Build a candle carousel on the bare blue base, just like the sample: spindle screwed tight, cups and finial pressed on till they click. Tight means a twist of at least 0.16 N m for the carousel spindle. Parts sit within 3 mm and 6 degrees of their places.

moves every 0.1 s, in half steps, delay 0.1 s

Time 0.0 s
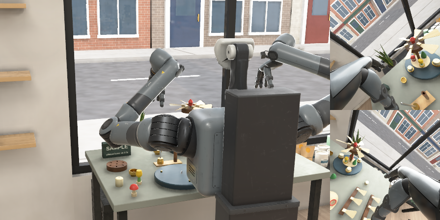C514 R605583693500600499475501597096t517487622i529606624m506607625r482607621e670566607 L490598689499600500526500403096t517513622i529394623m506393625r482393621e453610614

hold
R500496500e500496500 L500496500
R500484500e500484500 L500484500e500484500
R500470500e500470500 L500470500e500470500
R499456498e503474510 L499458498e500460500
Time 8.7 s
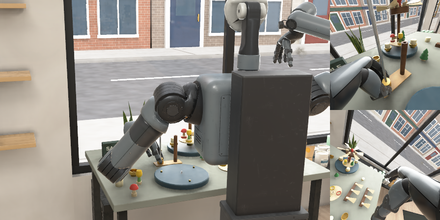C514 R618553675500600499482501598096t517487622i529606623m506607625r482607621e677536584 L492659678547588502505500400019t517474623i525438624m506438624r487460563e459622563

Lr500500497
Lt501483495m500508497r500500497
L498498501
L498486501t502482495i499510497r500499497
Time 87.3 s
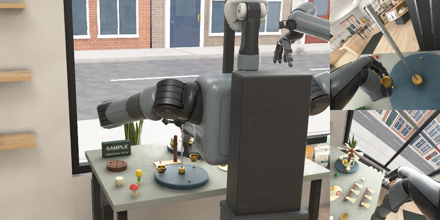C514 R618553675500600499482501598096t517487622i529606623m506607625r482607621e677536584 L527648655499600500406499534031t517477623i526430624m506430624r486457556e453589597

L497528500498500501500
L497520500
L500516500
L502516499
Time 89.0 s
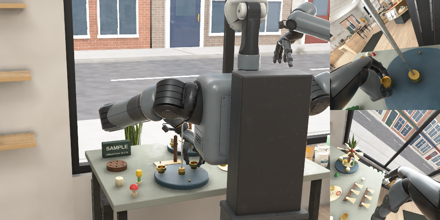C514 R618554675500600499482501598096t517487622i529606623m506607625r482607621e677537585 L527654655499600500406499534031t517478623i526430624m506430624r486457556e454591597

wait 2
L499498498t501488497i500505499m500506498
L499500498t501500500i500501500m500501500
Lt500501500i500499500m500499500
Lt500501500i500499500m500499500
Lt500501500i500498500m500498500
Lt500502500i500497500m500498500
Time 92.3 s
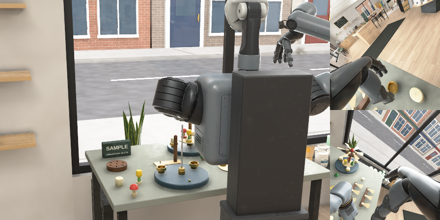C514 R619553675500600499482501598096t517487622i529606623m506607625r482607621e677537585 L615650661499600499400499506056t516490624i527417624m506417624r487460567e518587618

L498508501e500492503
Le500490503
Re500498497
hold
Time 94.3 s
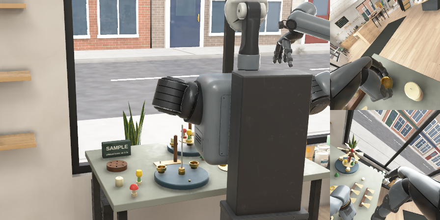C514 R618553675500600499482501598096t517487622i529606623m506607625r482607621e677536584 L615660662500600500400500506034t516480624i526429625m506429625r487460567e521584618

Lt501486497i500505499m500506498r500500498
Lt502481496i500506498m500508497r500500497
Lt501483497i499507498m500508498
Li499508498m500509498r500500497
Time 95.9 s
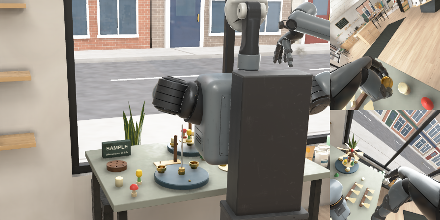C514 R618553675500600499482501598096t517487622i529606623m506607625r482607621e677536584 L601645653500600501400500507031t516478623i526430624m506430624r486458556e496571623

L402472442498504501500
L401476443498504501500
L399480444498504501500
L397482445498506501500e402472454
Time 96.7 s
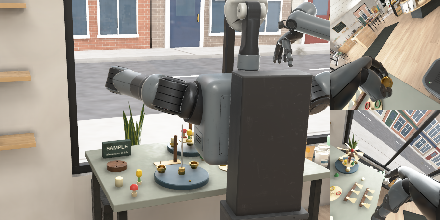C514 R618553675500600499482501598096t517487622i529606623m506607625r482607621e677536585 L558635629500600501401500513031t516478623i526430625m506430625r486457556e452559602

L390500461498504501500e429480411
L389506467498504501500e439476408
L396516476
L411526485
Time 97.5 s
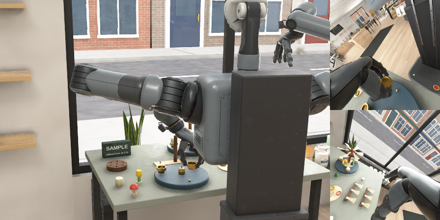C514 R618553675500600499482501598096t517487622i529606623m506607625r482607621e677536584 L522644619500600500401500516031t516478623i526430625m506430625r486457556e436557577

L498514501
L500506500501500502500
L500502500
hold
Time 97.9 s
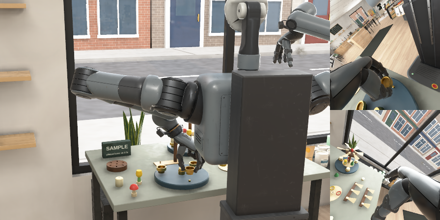C514 R618553675500600499482501598096t517487622i529606623m506607625r482607621e677536584 L522646619500600500401500517031t516478623i526430625m506430625r486457556e436558578

hold
hold
hold
L499516498
L496530498499500498500
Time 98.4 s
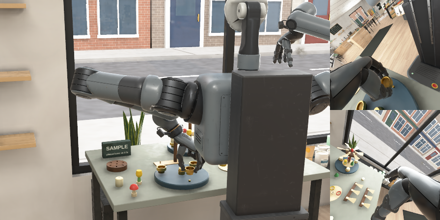C514 R618553675500600499482501598096t517487622i529606623m506607625r482607621e677536584 L521648619499600500401499517031t516478623i526430625m506430625r486457556e436559578

L497528500
L498520501
L500516500
L502514499
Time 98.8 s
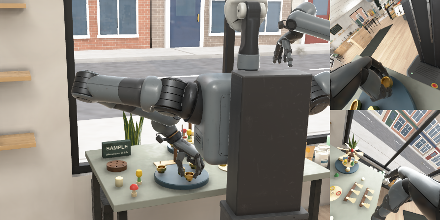C514 R618553675500600499482501598096t517487622i529606623m506607625r482607621e677536584 L521653619500600499401500517031t516478623i526430625m506430625r486457556e437562580

L502512499
L500512500
L498508501
L497508500
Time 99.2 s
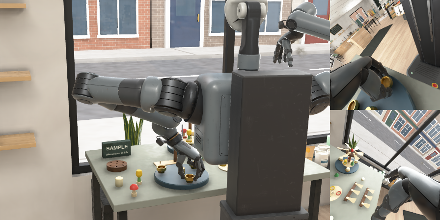C514 R618553675500600499482501598096t517487622i529606623m506607625r482607621e677536584 L521655619500600500401500517031t516478623i526430625m506430624r486457556e437563580

hold
hold
L497502500
L497496500500500500500
L499496498
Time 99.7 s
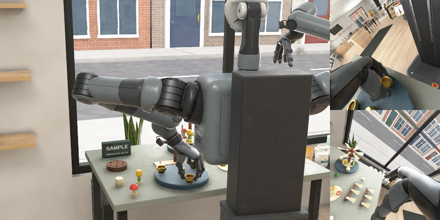C514 R618553675500600499482501598096t517487622i529606623m506607625r482607621e677536584 L521654619500600500401500517031t516478623i526430625m506430625r486457556e437563580

L499496498
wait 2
L500500500t501489498i500506499m500506498
Lt500501500i500501500m500501500
L499500498i500499500m500499500
Lt500501500i500498500m500498500
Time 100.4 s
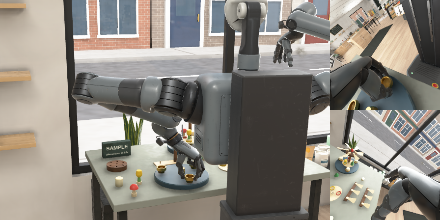C514 R618553675500600499482501598096t517487622i529606623m506607625r482607621e677536584 L521654619500600500401500517035t516480624i526429625m506428625r486457556e437563580

Lt500501500i500498500m500498500
Lt500502500i500497500m500498500
Lt500507500i501493500m500493500r500501504
L500500500t500505500r500502506
Lr500502507
Li500499500m500499500r500501505
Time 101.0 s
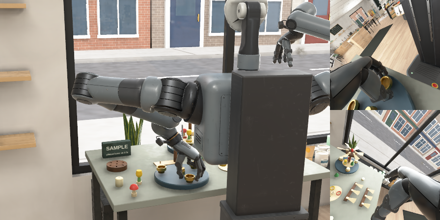C514 R618553675500600499482501598096t517487622i529606623m506607625r482607621e677536584 L521654619500600500401500517047t516485624i526422625m506421625r487459561e437563580

Rr500499500 Lt501500500r500500504
Rr502480501
Rr504449488 Lr500500502
Rr505438458
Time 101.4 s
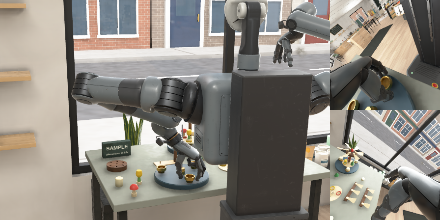C514 R618553675500600499482501598096t517487622i529606623m506607625r483594622e677536584 L521654619500600500401500517048t517485624i526421625m506421625r487459566e437563580

Rr503458448
hold
Rr500498487
Rr500500494
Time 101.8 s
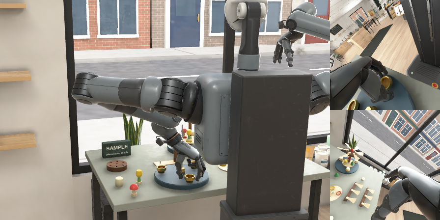C514 R618553675500600499482501598096t517487622i529606623m506607625r487540571e677536584 L521654619500600500401500517048t517485624i526421625m506421625r487460567e437563580

R500502500t500503501i500498501m500497500 L500498500
R493512500t500508502i499492501m500492500 L500482500
R483526501501498502500t500512502i499489501m500488500 L497466500
R473546501500494503500t500510501i499489500m500488500 L481452502500496500500
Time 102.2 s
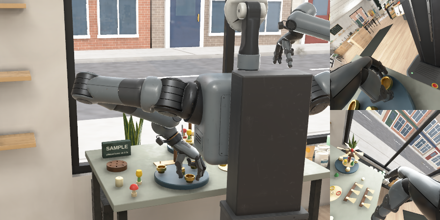C514 R617555675500600499482501598092t517492623i528600625m506601625r487540566e677535584 L521652619500600500401500517048t517485624i526421625m506421625r487460567e436561578

R463564501499490506500t500511500i499489500m500488500 L461442502500490500500
R453582501499486508500t500509500i499488500m500488500 L432440504500480500500
R448594502500484510500t500510500i499488500m500488500 L406442506498470501500
R446602501500482513500t500511500i499489500m500488500 L392444507498462501500
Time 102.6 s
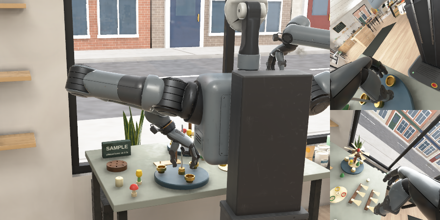C514 R609571675495600498474500596063t517506624i527585625m506586625r487540566e677537585 L510640620500600500400500506048t517485624i526421625m506421625r487460567e433551563

R447602500499480516500t500509500i499489500m500488500 L386446507500456500500
R448602502499476516500t500509500i500495500m500495500 L387446504499450498500
R450602503499476516500t500504500 L386444502497446500500
R451604505498476517500t500507499i500495499m500495499r500500499 L388442502498444501500
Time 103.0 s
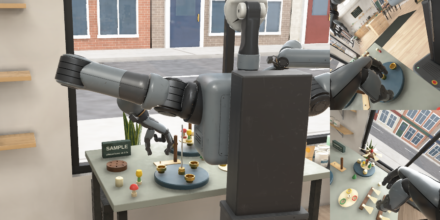C514 R596593675485599496458498591041t517517624i526574625m506574625r487540566e679550592 L486627621501600500404501471048t517485624i526421625m506421625r487460567e435541539

R451604505495476516500t500501500i500497500m500497500r500500501 L390440504498440501500e530478414
R450604503495476514500t500502500i500499500m500499500 L390438504498440501500
R450604501495476514500t501515497i499493499m500494498r500500499 L390438504498440501500
R453604501495478514500t500502500i500501500m500501500r500500499 L390438504498440501500
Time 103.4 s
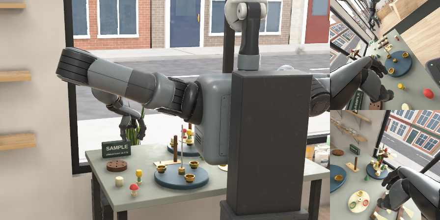C514 R585615675476596488442495582035t517520624i526572625m506572624r487540567e677571601 L462614621500600500426500432048t517485624i526421625m506421625r487460567e442536523

R453606501495480514500i500501500m500501500r500500499 L390438504500442500500
R454604500496482511500m500503501r500500501 L389440507500446500500
R460600498495484509500 L389442512498448501500
R470584498495488506500 L388446515498454501500
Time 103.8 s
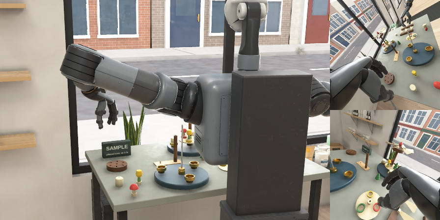C514 R575638674470593480431493572033t517522624i526571624m506572624r487540566e671588606 L437600623500600500461500408048t517485624i526421625m506421625r487460567e446534518

R479566499498492504500 L392452517500460500500
R489544499500496503500 L407460516500470500500
R495526496 L424468513501478502500
R499512498 L450478508501488502500
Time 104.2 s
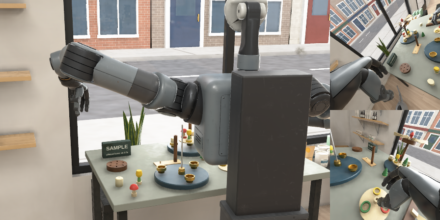C514 R571651674468592476428492568033t517522624i526571624m506572624r487540567e667594607 L415591626501600499488499401048t517485624i526421625m506421625r487460567e443534522

R499506498 L472486504501494502500
R500502500500498500500 L490492500
R500502500 L497498500
R500500500 L500500500
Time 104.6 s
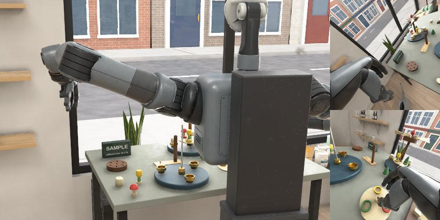C514 R570652673468592476427492568033t517522624i526571624m506572624r487540567e667595607 L410588626500600500492500400048t517485624i526421625m506421625r487460567e443534523

hold
hold
R501504494
R501510489
R500522487
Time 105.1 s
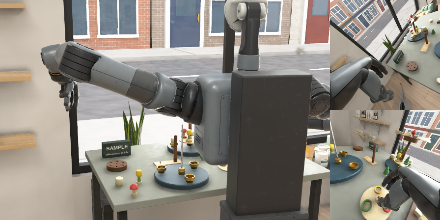C514 R570653672468592476427492568033t517522624i526571624m506572624r487540567e667595607 L410588627500600500492500400048t517485624i526421625m506421625r487460567e443534523

R499530488
R495530491
R495526496
R496516498
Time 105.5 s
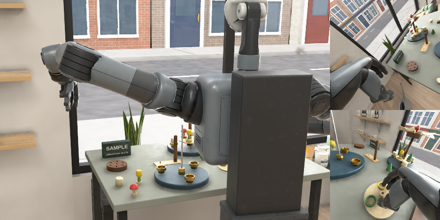C514 R570659670468592476427492568033t517522624i526571624m506572624r487540567e666598606 L410588627500600500492500400048t517485624i526421625m506421625r487460567e443534523

hold
hold
R500504500t500505500i500498500m500498500
R500508500t500507500i500496500m500496500
Rm500496500
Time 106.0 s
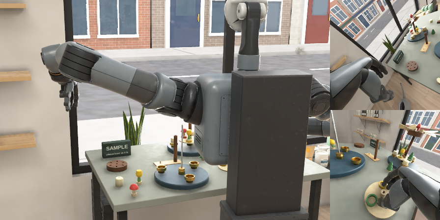C514 R569661670468592476427492568030t517524624i526570624m506571624r487540567e666599606 L410588626500600500492500400048t517485624i526421625m506421625r487460567e443534523

Rt500505499i500496500m500496500
Rt500505500i500501500m500496500
Ri500501500m500496500
R502504499t500498500m500496500
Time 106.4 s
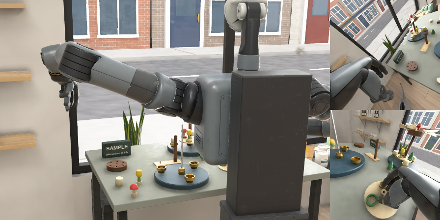C514 R569661670468592476427492568021t517530624i525568625m506566624r487540567e666599606 L410588626500600500492500400048t517485624i526421625m506421625r487460567e443534523

Rm500495500 L501500502
L501500502
Rm500495500
Rm500495500
Rm500495500
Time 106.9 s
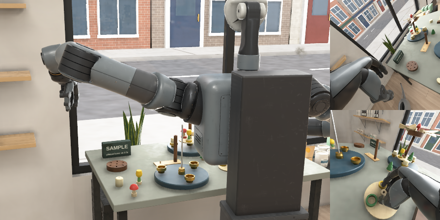C514 R569661671468592477427492568021t517528624i526569625m506561624r487540567e666599606 L410588627500600500492500400048t517485624i526421625m506421625r487460567e443534523

Rm500495500
Rt500503500i500499500m500499500
Rt501510498i500495499m500497498r500500498
Rt501517495i499492498m500494496r500500497
Rt501517494i499492498m500492496
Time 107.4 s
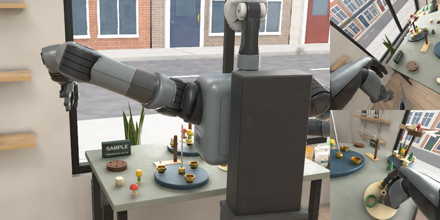C514 R569661671468592477427492568017t517530623i525566624m506560624r487540566e666599605 L410588627500600500492500400048t517485624i526421625m506421625r487460567e443534523

R502504499t501516495m500490497r500500497
R500500500m500491497r500500497 L500500500
R500486500r500500497
R499464498500502500500t501515495i500497499m500490496r500500497
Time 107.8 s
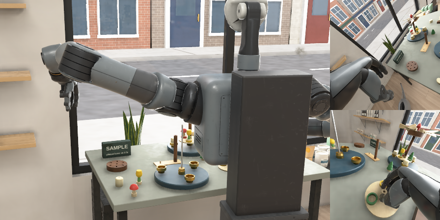C514 R569661670468592477427492568010t517533622i525561623m506559624r487540562e666598605 L410588626500600500492500400048t517485624i526421625m506421625r487460567e443534523

R492434493500510500500t501511497i500498500m500491497r500500497
R482412486500518500500t500508498i500498500m500492497
R471396475500528500500r500501498
R460390465500536500500t501510497i500495498m500492496 L499500498
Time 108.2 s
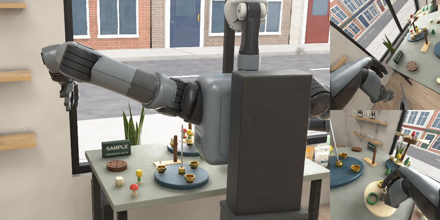C514 R567645668466592480434492575009t517535622i525563624m506558625r487540559e669594603 L410588627500600500492500400048t517485624i526421625m506421625r487460567e443534523

R453390458498542501500t501512496m500491496r500501499
R449396456498544501500t501513496r500501499
R459422466500536500500r500501499
R470450478500524500500i500495499r500501499
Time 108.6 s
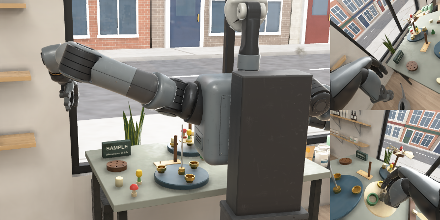C514 R557622660461592491459492591009t517535622i525562623m506558625r487542557e666599605 L410588626500600500492500400048t517485624i526421625m506421625r487460567e443534523

R475464481498518501500
R478466481498516501500 L502500503
R477466480500516500500e447550513
R465460474500520500500e394602506
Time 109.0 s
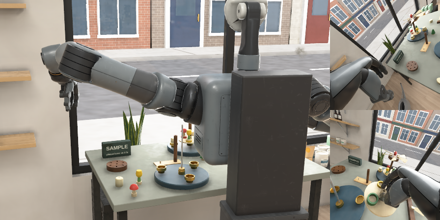C514 R551614656460592496473492596009t517535622i525562624m506558625r486543556e658605609 L410588627500600500492500400048t517485624i526421625m506421625r487460567e443534523

R442444461500530500500e350594527 L499500498
R425440454499532498500e350540557 L498500497
R423456458499524498500e378500561
R438480469499514498500
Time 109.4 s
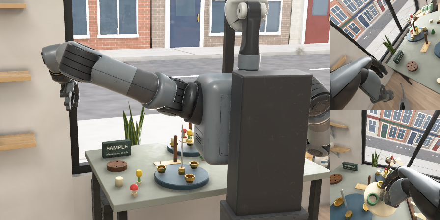C514 R538602648460592505493492599009t517535622i525563624m506558625r486543556e629616618 L410588626500600500492500400048t517485624i526421625m506421625r487460567e443534523

R463492481500508500500
R483498491 L504496502
R492502496t500509497
R494500499t500506498i500497499m500493496
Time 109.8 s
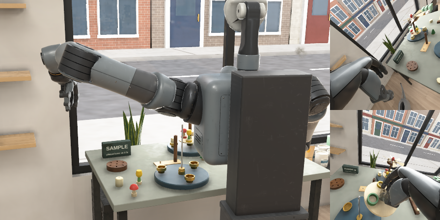C514 R531601645461592507498492600009t517535622i525563624m506558625r486543556e622616621 L410588627500600500492500400048t517485624i526421625m506421625r487460567e443534523

hold
R499500498
hold
L502500499
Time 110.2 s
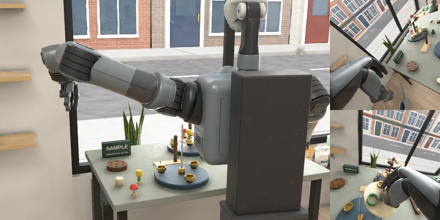C514 R530601644461592507498492600009t517534622i525562623m506558624r486543556e621616621 L410588627500600500492500400048t517485624i526421625m506421625r487460567e443534523

hold
L499500498
hold
hold
R482500493
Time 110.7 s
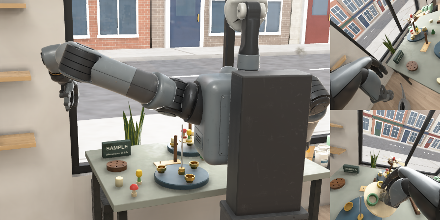C514 R531601644461592507498492600009t517534622i525562623m506558624r486543556e621616621 L410588626500600500492500400048t517485624i526421625m506421625r487460567e443534523

R463500485502500499500
R450502481503500498500
R446504479505500496500
R451504479
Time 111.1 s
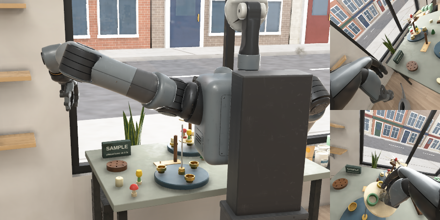C514 R523602641462592508498490600009t517534622i525562623m506558624r486543556e612614623 L410588626500600500492500400048t517485624i526421625m506421625r487460567e443534523

R461504482502500499500
R477504490502500499500t500507498
R495504496 L504500502
R502504499e508496504
